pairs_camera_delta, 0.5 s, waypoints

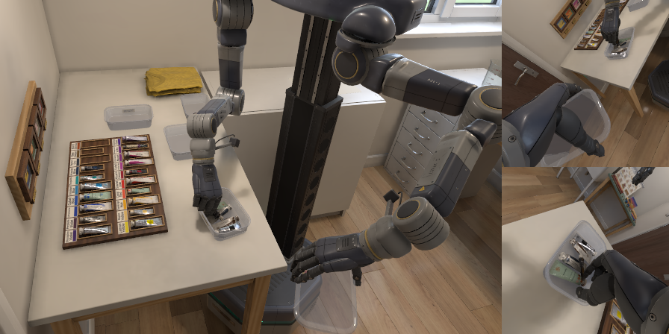R -131 119 1089, -31 76 57, 45 64 -62, 10, tips 15 28 125, 15 64 125, 7 44 74, -10 40 66, -21 39 60. L 154 222 788, -9 78 62, 97 20 -11, 96, tips 16 17 121, 22 -113 120, 5 -108 124, -12 -110 120, -27 -103 103. Base. Camera 804, 9 -77 -63

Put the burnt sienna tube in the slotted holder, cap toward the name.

R: position x=+0 y=+0 z=+2 rotation rx=+0.2 ry=+0.0 rz=+0.0 grip=-10 thumb thumb_x=+0 thumb_y=+8 thumb_z=+0 index index_x=+1 index_y=-8 index_z=+0 middle middle_x=+0 middle_y=+0 middle_z=+0 ring ring_x=+0 ring_y=+0 ring_z=+0 little little_x=+0 little_y=+0 little_z=+0 | L: position x=+0 y=+0 z=+0 thumb thumb_x=-6 thumb_y=-32 thumb_z=+3 index index_x=+0 index_y=+32 index_z=+7 middle middle_x=+0 middle_y=+12 middle_z=+1 ring ring_x=+1 ring_y=+14 ring_z=+3 little little_x=+0 little_y=+2 little_z=+1 | base forward=+0 left=+0 turn_left=+0.0
